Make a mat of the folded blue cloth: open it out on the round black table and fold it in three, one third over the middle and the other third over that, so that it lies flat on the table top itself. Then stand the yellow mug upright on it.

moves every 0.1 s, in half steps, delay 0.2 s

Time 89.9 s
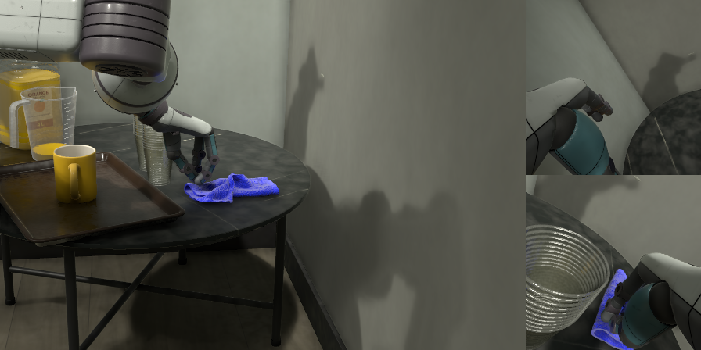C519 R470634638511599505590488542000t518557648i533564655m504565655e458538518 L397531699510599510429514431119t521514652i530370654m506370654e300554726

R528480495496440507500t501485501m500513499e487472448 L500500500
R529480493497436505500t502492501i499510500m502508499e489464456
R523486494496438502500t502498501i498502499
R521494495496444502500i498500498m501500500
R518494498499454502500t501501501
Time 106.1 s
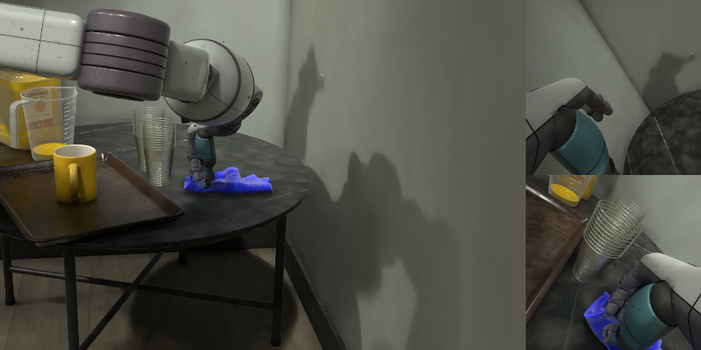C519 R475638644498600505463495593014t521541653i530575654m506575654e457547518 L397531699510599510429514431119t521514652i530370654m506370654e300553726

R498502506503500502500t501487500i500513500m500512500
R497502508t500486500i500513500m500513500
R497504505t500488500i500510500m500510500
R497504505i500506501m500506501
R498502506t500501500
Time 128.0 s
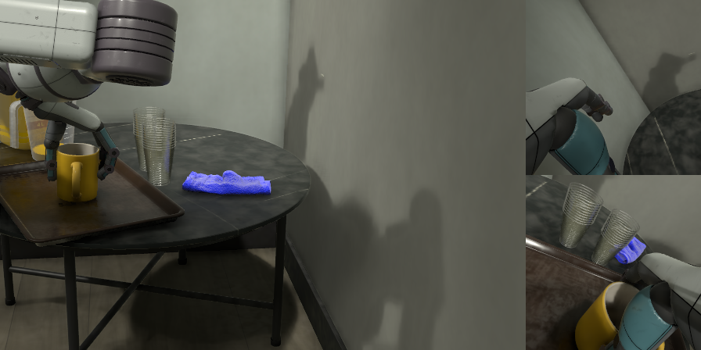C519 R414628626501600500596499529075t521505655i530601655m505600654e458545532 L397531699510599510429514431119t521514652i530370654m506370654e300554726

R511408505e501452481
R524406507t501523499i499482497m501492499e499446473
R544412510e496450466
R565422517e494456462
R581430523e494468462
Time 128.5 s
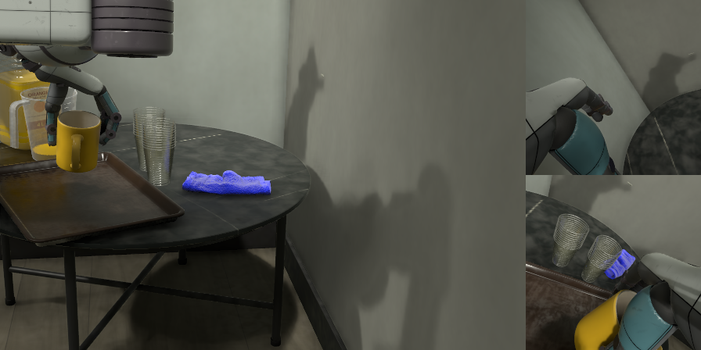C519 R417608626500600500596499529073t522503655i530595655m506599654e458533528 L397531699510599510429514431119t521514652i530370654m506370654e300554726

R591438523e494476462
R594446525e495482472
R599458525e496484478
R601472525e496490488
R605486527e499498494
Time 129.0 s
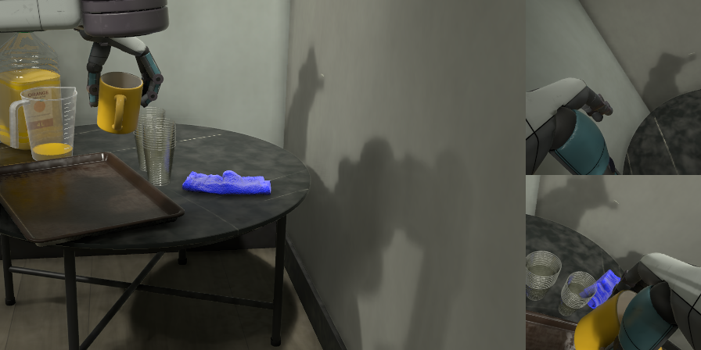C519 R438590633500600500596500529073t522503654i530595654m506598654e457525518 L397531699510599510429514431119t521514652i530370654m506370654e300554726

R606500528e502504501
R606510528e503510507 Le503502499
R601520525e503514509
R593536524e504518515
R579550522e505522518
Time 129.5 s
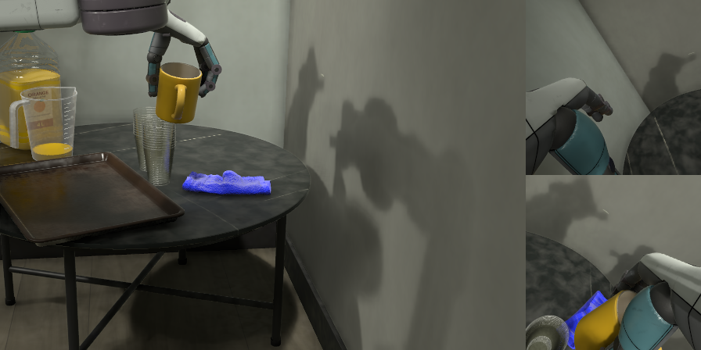C519 R467588640499600499596501529073t522503654i530595654m506598654e457525518 L397531699510599509429513431119t521514652i530370654m506370654e300554726

R564562519e504524522
R547556512e503520517
R529540507
R516526506
R508512503
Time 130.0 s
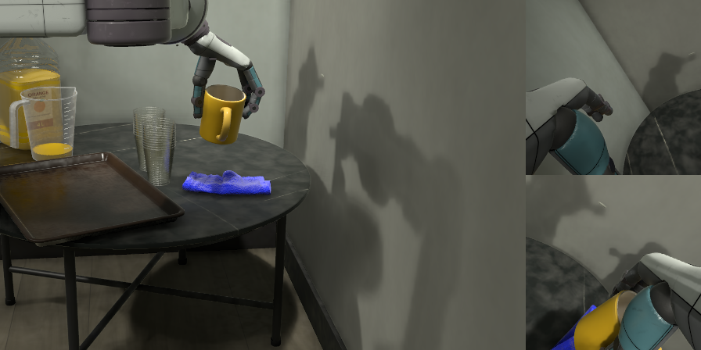C519 R487601646499600499596501529073t522503654i530595654m506598654e458530523 L397531699510599510429514431119t521514652i530370654m506370654e300554726

hold
R498496499
hold
hold
R499512504493500496500
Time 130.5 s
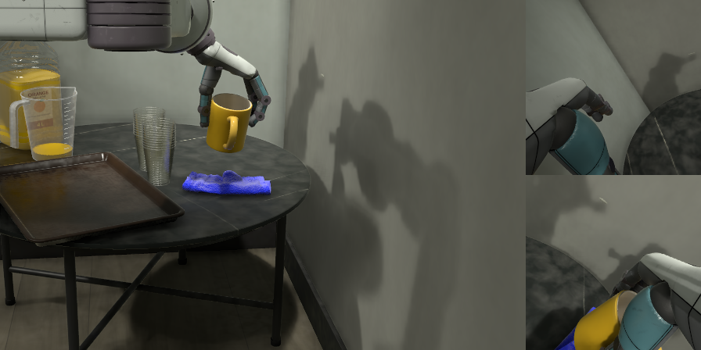C519 R490604646500600500596500529073t522503654i530595654m506598654e458532524 L397531699510599510429514431119t521514652i530370654m506370654e300554726

R502530508487500491500
R504550512480500487500
R504562512477500484500e504512570
R501560510480500487500e502512562
R500548507488500492500e500516539
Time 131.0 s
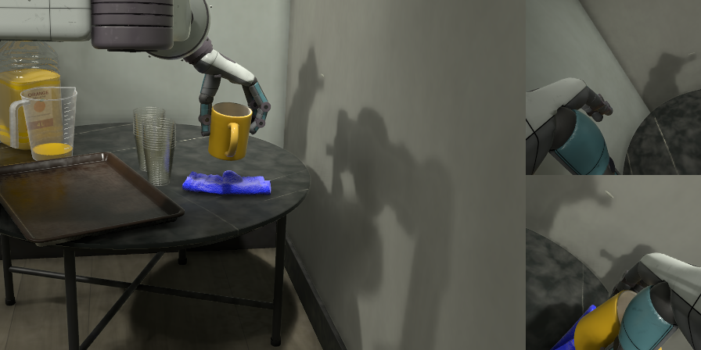C519 R490611647506599492596496529073t522503654i530595654m506598654e458534530 L397531699510599510429514431119t521514652i530370654m506370654e300554726

R501536503495500497500e500514522
R500524500
R500510500
hold
hold
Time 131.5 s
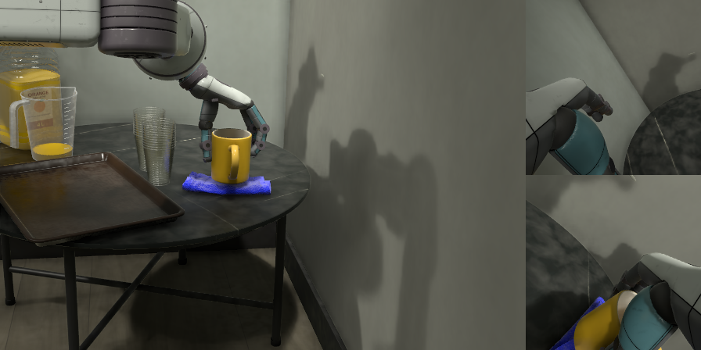C519 R491624648513597481595493530073t522503654i530595654m506598654e459537540 L397531699510599510429514431119t521514652i530370654m506370654e300554726

R498496499t499523500i499485497m501493499
hold
hold
hold
hold
R500496500
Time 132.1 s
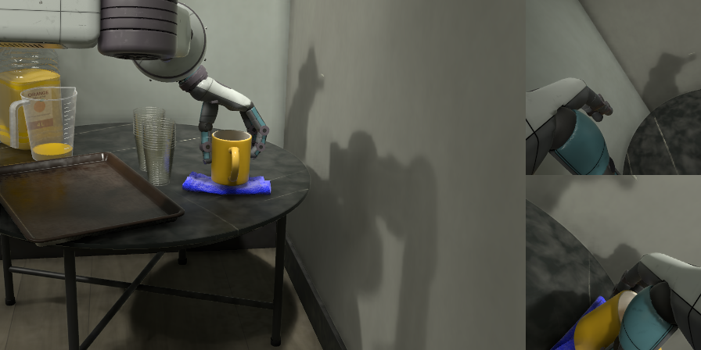C519 R491624648513597482595493530073t521503654i530595654m506598654e459538539 L397531699510599510429514431119t521514652i530370654m506370654e300554726

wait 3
R499504502
R499512502
R499520502
R500524500
R500520500
R500516500
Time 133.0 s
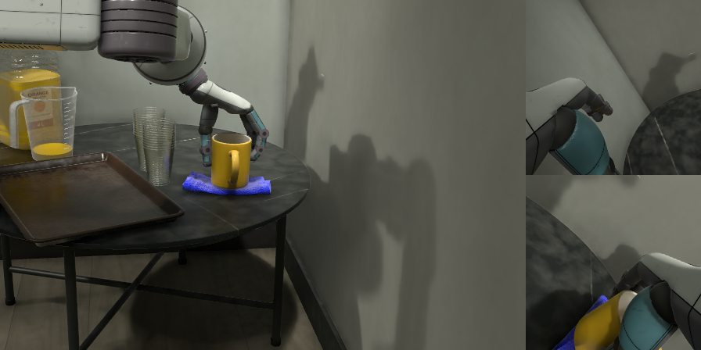C519 R491627649513597482595493530073t521503654i530595654m506598654e459539540 L397531699510599510429514431119t521514652i530370654m506370654e300554726

R499516497t503523500
R499516497
hold
hold
R501508498t502512501i500493499m500497500
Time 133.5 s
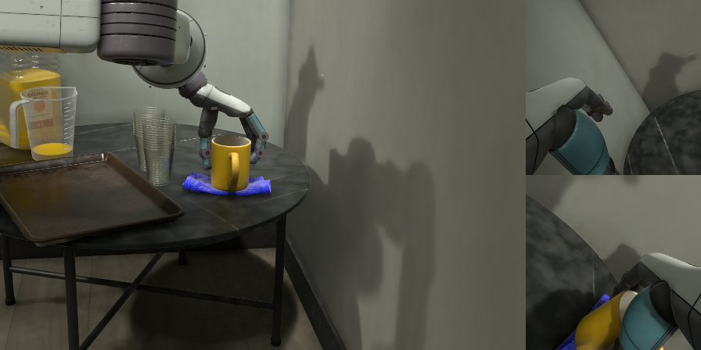C519 R491628649513597482595493529073t520503654i529594654m506598654e458540541 L396531699510599510429514431119t521514652i530370654m506370654e300554726

R499502497t500500501i500500501m500500501
R499502497t500499500i500501500m500501500
Re500494500
Rt500499500i500501500m500501500
R498500499i500502500m500501500
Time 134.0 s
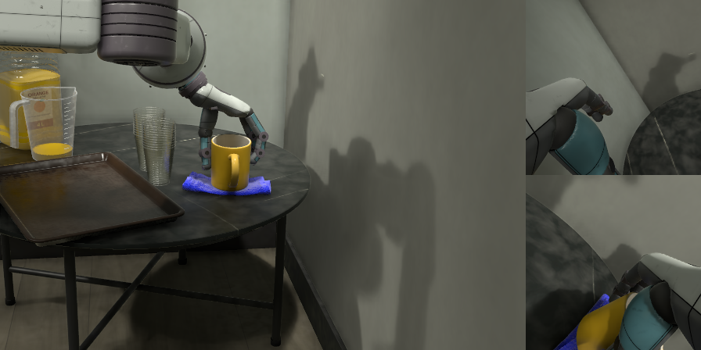C519 R491628649513597482595493530076t519501654i529595654m506600655e458540540 L397531699510599510429514431119t521514652i530370654m506370654e300554726

R496500499t500495500i500505500m500505500
R494500498t501491499i500512500m500512499
R494500498t502488498i500518500m500518500
R494500498i501521500m500518500
R496492499
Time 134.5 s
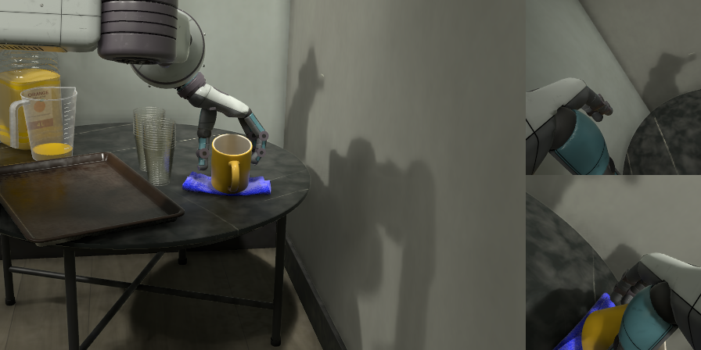C519 R490628648513597482595493529093t520493653i529604654m506609654e458539540 L397531699510599510429514431119t521514652i530370654m506370654e300554726

R498480499i500508500
R500462500t500499500
R501448498t501500500i500501500e500474493
R502440494502500501500t500501500e500468483
R502436487503500502500t500502501e499472466
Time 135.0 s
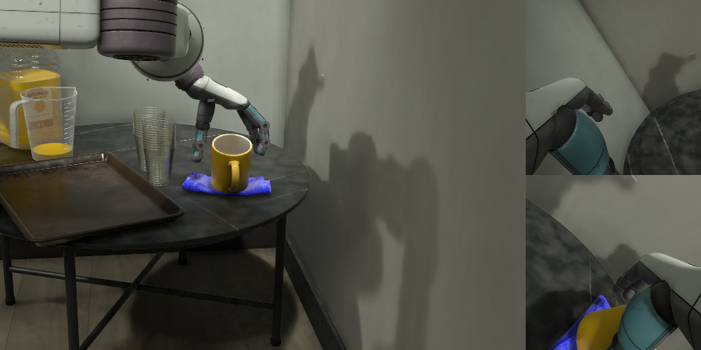C519 R489622648513597482595493530117t521486652i529623654m506623655e459538539 L397531699510599510429514431119t521514652i530370654m506370654e300554726

R505432467510500507500t500502501e497476443
R511430447515500510500t500503501e494478416
R515430435517500514500e489484398
R514434432517500514500t500503500e484490398
R512452446515500510500t500503500e484494420
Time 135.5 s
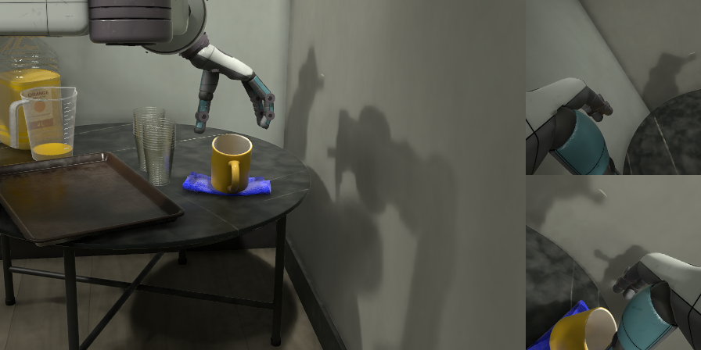C519 R491604640508599490596495529114t522490653i530623654m506623655e458530526 L397531699510599509429514431119t521514652i530370654m506370654e300554726

R509468465512500508500
R501486484
R501496496 L500502500
hold
hold
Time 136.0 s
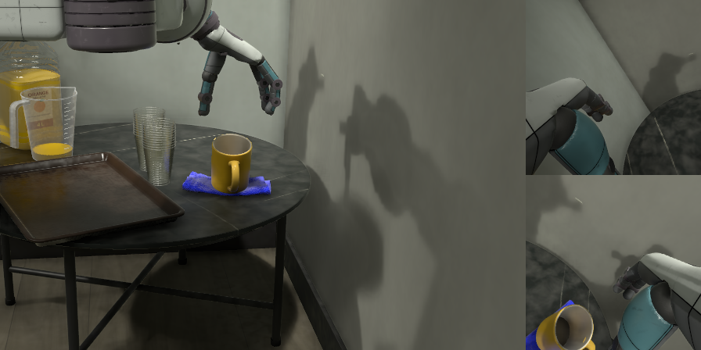C519 R492594630501600500596499529110t522493653i530623654m506623655e455529507 L397531699510599510429514431119t521514652i530370654m506370654e299553726

R500500500
hold
R500502500
R500502500
R500502500
hold
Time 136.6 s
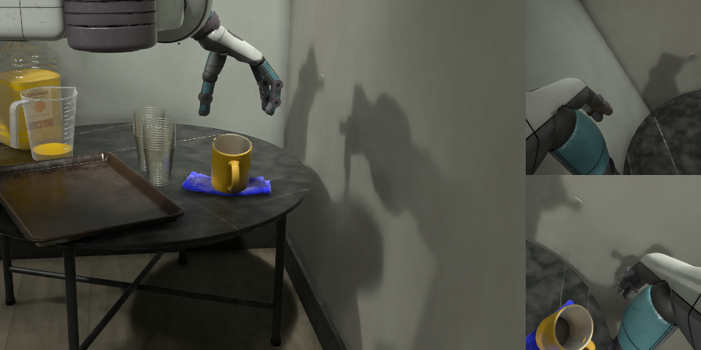C519 R493594630500600500596500529110t522493653i530623654m506623655e455529507 L397531699510599510429514431119t521514652i530370654m506370654e299553726

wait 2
R501508503506504502500
R500520507512508503500
R499534512518512505500
R502542516524516507500
R500548517527516506500
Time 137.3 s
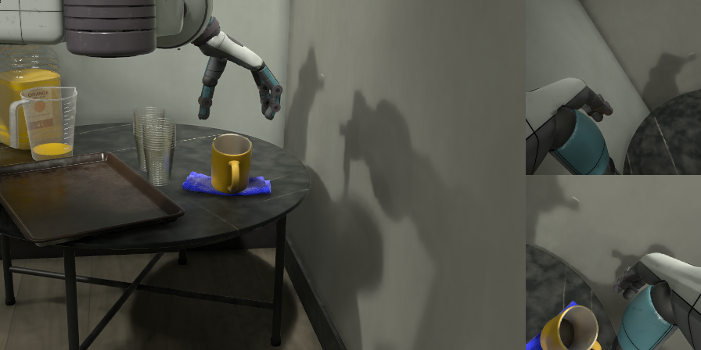C519 R493597632499600506597500525110t522493653i530623654m506623655e455530507 L397531699510599510429514431119t521514652i530370654m506370654e299553726

R500552517525514505500e498526492
R498556518517510504500e501522506
R498556518509506501500e503524514
R498556518504502501500e504520515
R498554513e505516518
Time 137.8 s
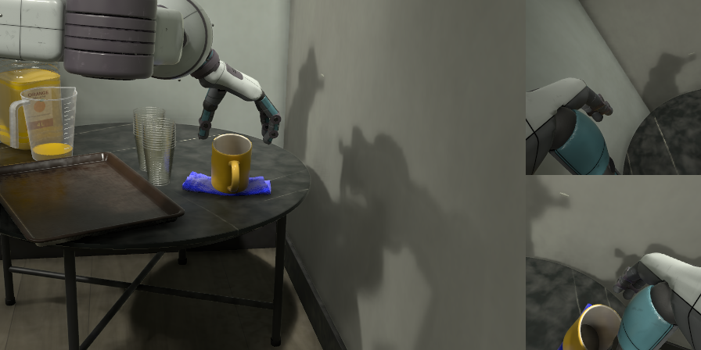C519 R492611637495597525599501513110t522493653i530623654m506623655e455538506 L397531699510599510429514431119t521514652i530370654m506370654e299553726

R498546513
R497540512
R499530509
R501522506
R501510503
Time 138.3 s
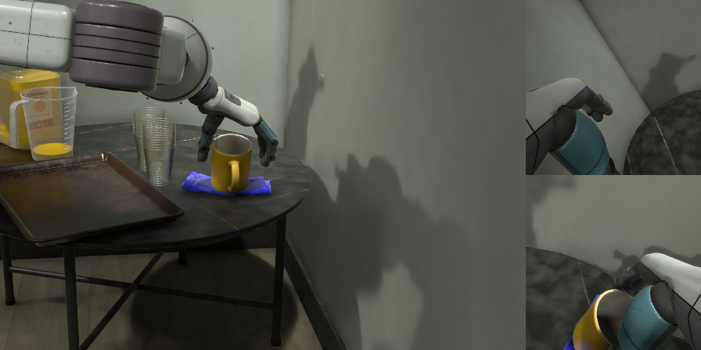C519 R491624641495596527599501512110t522493653i530623654m506623655e456543511 L397531699510599510429514431119t521514652i530370654m506370654e300554726

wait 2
R500500500
Rt500503500i500497500m500498500
Rt500506500i500494500m500495500
Rt500509500i500491500m500492500
Rt500510500i500490500m500490500
Rt499511500i500490500m500489500
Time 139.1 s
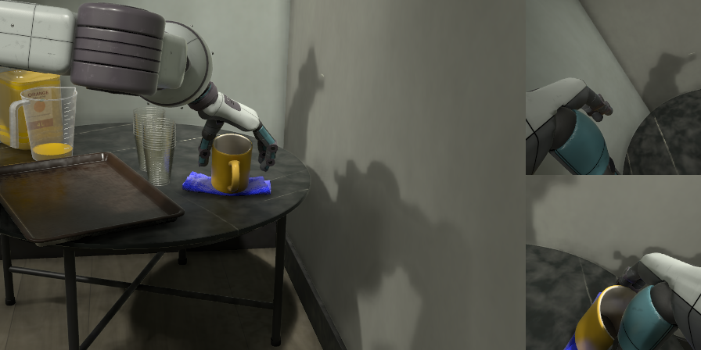C519 R492626641495596527599501512104t522496653i530620655m506621655e456544512 L397531699510599510429514431119t521514652i530370654m506370654e300554726

Rt499506500i500494500m500489500
Rt500499500i500495500m500495500
Rt500497500i500495500m500495500
Rt500507500m500499500
Rt501520500i500490500m500496499
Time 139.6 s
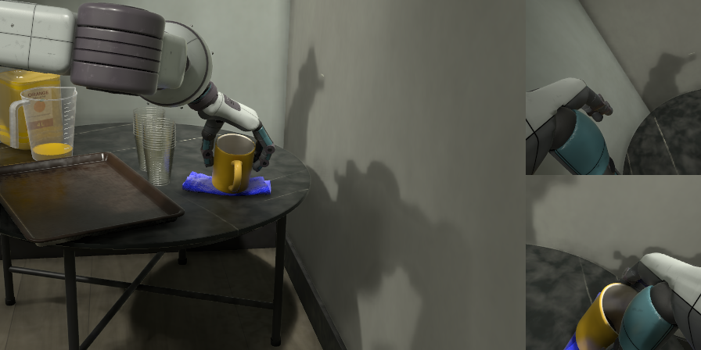C519 R491626641495596527599501512080t521507653i530607654m506606655e456544512 L397531699510599510429514431119t521514652i530370654m506370654e300554726

Rt501530498i500484499m500493499
Rt502529498i500482499m500492499
Rt502527497i500480498m500491499
Rt502524498i499482499m500492499
Rt502523498i499484499m500493499
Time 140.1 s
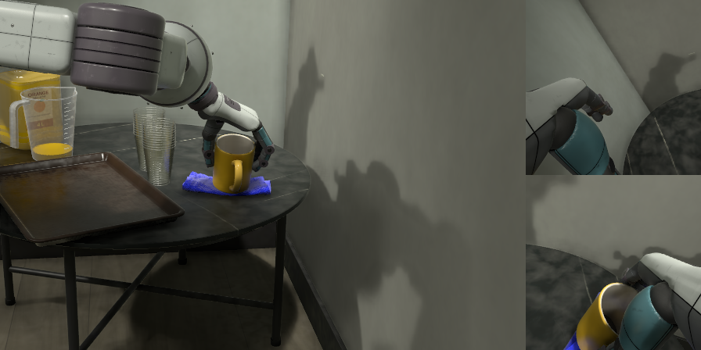C519 R492626641495596527599501512074t521510653i530605655m506603654e456544512 L397531699510599510429514431119t521514652i530370654m506370654e300554726

Rt502520498i499486499m500494499
Rt501519499i500487499m500495499
Rt501518499
Rt501517499i500489499
Rt501515500i499490500m500496500
hold
Rt501514500
Rt501515499i500488499
Rt502518499i500486499m500495499
Rt502519499
hold
Rt501518499i500488499
R500494500t501517499
R500488500
R499478504497498501500i499489500m500497500
R500470507491498499500t502516500
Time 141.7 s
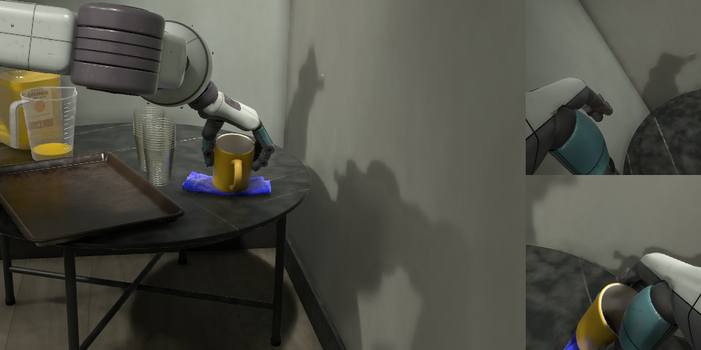C519 R492625641495596527599501512075t521509653i530604654m506603654e456544512 L397531699510599510429514431119t521514652i530370654m506370654e300554726

R499464516482494495500
R500460524474488492500e510466557
R502464537471482493500t501517499i500487499m501495499
R505470547474476492500t501519499i500486499
R510486557482466495500t501520499i500485499m501494499
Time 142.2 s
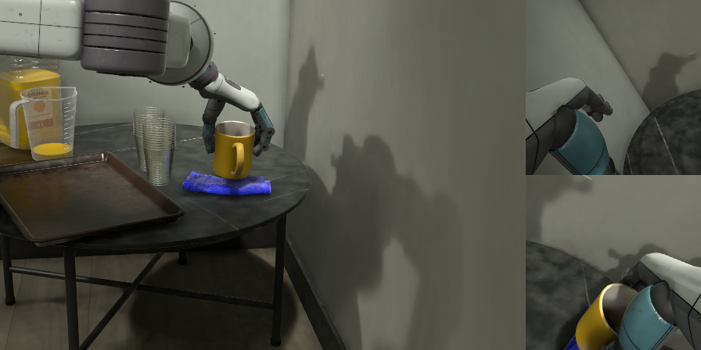C519 R492618645498599512598500519075t521509654i529605655m505604655e457539519 L397531699510599510429514431119t521514652i530370654m506370654e300553726

R516494566491460496500
R517496572497456498500i499486499m500495499e502494547
R516498573500456500500t501519499e501496549
R519502573503458499500e500504543
R518506570503462499500e499512548
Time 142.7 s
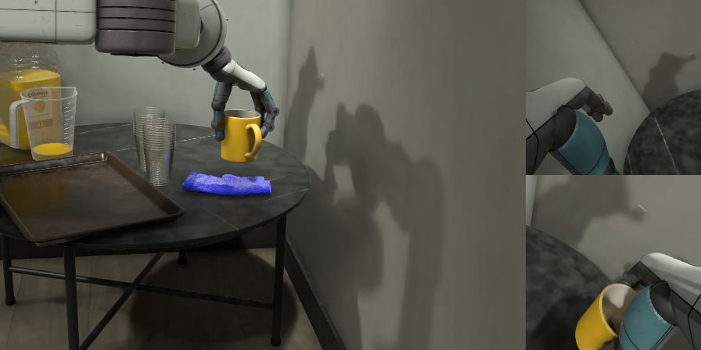C519 R495616662500600499585501552074t521509654i530605655m506603655e458536535 L397531699510599510429514431119t521514652i530370654m506370654e299553726

R513514559503472499500e498512547
R507520551503482499500
R503520531
R502516518 L500500500
hold
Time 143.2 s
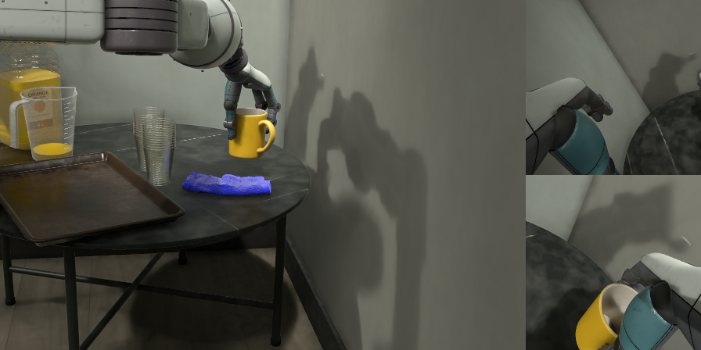C519 R498620678500600499568501573074t521509654i529605655m506603654e458538548 L397531699510599510429514431119t521514652i530370654m506370654e299553725

R499500502
hold
hold
hold
hold
hold
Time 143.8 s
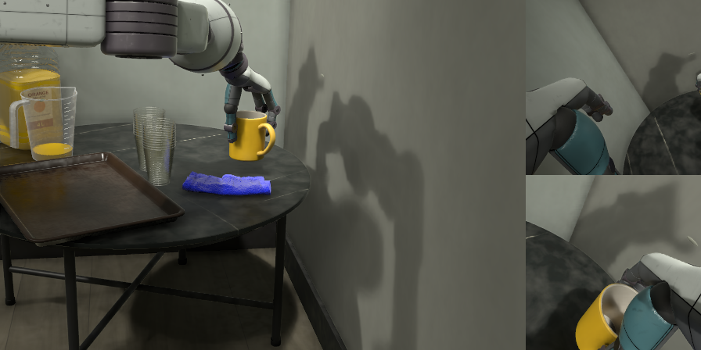C519 R498622680500600500569500573074t521509654i529604655m506603654e457540551 L397531699510599510429514431119t521514652i530370654m506370654e299553726

R501494498
hold
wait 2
R498506499
R498514499
R500522500
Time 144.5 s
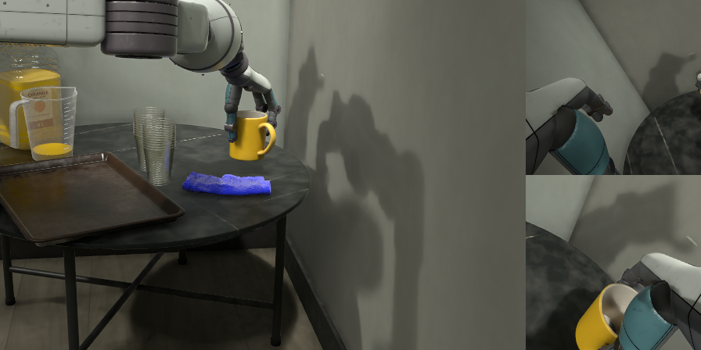C519 R499621680500600500569500573074t521509654i529604655m506603654e457540550 L397531699510599510429514431119t521514652i530370654m506370654e299553725

R502526501
R500524500
R498520499
R500512500e499500504
R500504500
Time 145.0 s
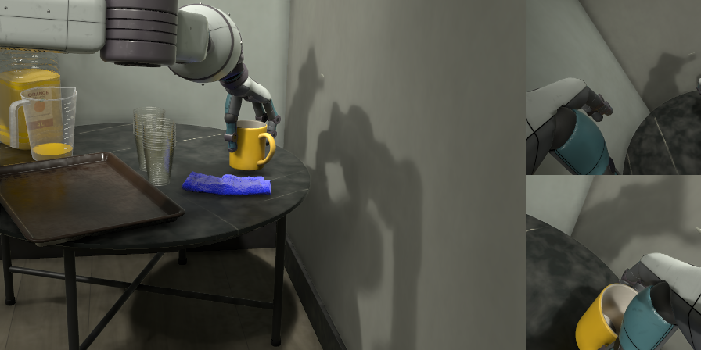C519 R499628679500600500569500573074t521509654i529604655m506603654e457543551 L397531699510599510429514431119t521514652i530370654m506370654e299553725

R500504500
Rt501518499i500487499
Ri500488499m501496500
hold
R499504502t501514500i500491500m500497500
